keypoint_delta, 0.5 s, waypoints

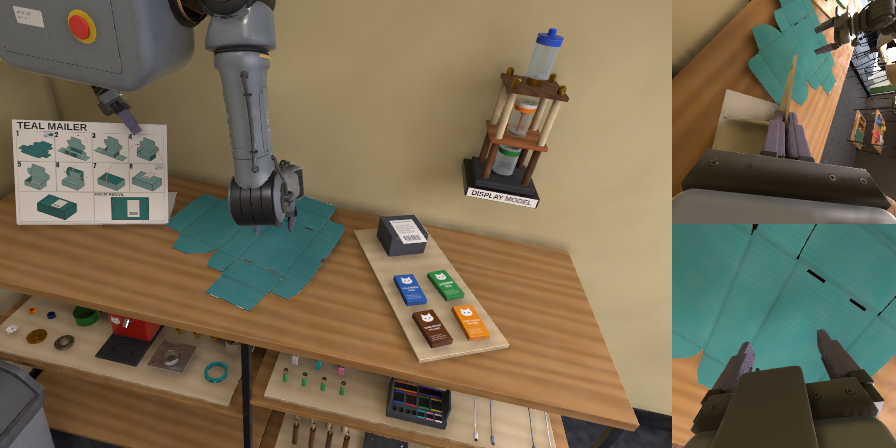R -106 772 1065, -8 96 26, 95 0 31, 90. L -544 586 1249, 63 71 -32, 13 -50 -85, 7. Base. Camera 836, 6 57 82, 99 -10 0

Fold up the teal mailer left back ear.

R502500500501501499501500499 L500501503499504506501496494 B500500500
